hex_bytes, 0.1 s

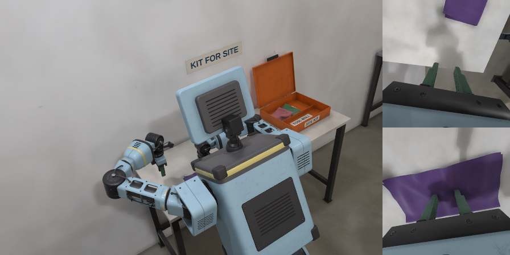R -69 1195 1252, 1 100 -1, 90 0 43, 40. L -298 1065 1172, -1 100 0, 43 0 -91, 37. Base. Camera 1213, -7 56 82, 99 13 0

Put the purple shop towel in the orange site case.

7EE8007E78047F3800958800800800800800800A95800800800
